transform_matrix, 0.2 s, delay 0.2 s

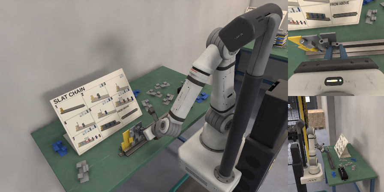R 294 297 69, 76 1 -65, 1 -100 0, 22. Base. Camera -250 730 782, 63 -52 -58, -67 -74 -6
matrix: 0.647 0.011 0.762 0.294 0.004 -1.000 0.010 0.297 0.762 -0.003 -0.647 0.069; gripper: 0.022
base: 0.000 0.000 0.000

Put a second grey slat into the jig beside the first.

matrix: 0.645 0.010 0.764 0.295 0.001 -1.000 0.013 0.301 0.764 -0.007 -0.645 0.068; gripper: 0.000
